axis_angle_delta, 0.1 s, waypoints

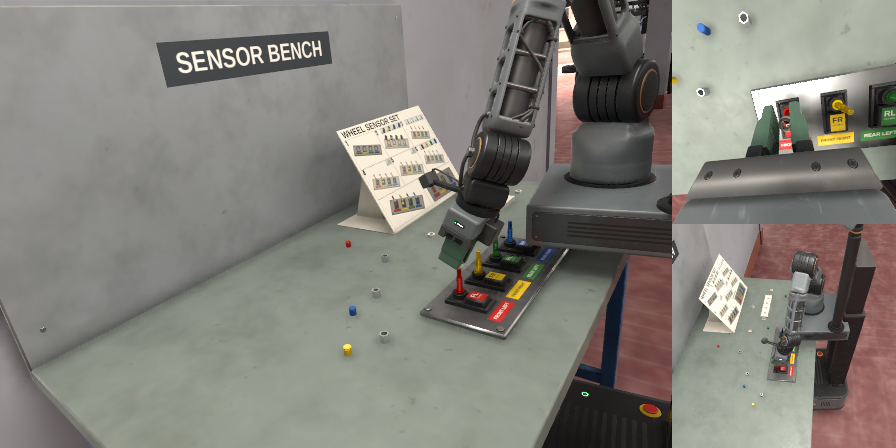R 267 340 98, 40 -6 -91, -14 -99 0, 17. Base. Camera 34 1015 435, 54 -77 -34, -84 -53 -13

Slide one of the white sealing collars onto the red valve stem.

position: 0.0 0.0 -0.5; rotation: 0.13 0.30 0.94 0.2; gripper: 0.0
base: 0.0 0.0 0.0
